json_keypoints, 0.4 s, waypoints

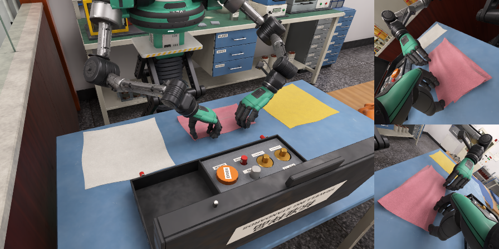R 464 -56 15, 0 2 -100, -3 100 2, 39, tips 15 20 124, 21 74 125, 4 76 125, -12 74 121, -27 75 109. L 461 129 15, 1 -3 -100, -2 100 -3, 39, tips 15 -21 124, 21 -75 125, 4 -75 125, -12 -73 122, -28 -75 109. Base. Camera 1025 -368 546, -72 33 -61, 41 91 1
{"right": {"points": [464.2, -58.2, 135.2, 464.9, -85.7, 14.7, 463.2, -26.3, 15.8], "thumb": [15.2, 20.5, 123.8], "index": [21.0, 74.1, 125.5], "middle": [3.7, 75.7, 125.1], "ring": [-12.5, 73.6, 121.4], "little": [-27.4, 75.3, 109.3]}, "left": {"points": [459.7, 132.2, 135.5, 460.4, 158.8, 14.7, 461.7, 99.5, 16.3], "thumb": [15.3, -20.6, 124.0], "index": [20.8, -74.7, 125.3], "middle": [4.0, -75.3, 125.0], "ring": [-12.1, -72.8, 122.1], "little": [-27.9, -75.0, 109.1]}, "base": [0.0, 0.0, 0.000]}

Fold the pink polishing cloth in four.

{"right": {"points": [463.5, -57.7, 131.9, 464.0, -81.2, 11.5, 462.6, -30.0, 12.4], "thumb": [14.9, 24.3, 124.3], "index": [21.0, 68.6, 124.3], "middle": [3.7, 74.1, 124.9], "ring": [-12.4, 67.1, 121.8], "little": [-27.7, 69.9, 109.3]}, "left": {"points": [460.3, 131.4, 131.8, 461.1, 159.7, 11.1, 462.7, 97.6, 12.6], "thumb": [14.2, -17.3, 124.8], "index": [20.9, -75.2, 125.3], "middle": [3.9, -76.0, 125.1], "ring": [-12.1, -75.4, 122.1], "little": [-27.9, -77.5, 109.1]}, "base": [-0.1, 0.0, 0.000]}
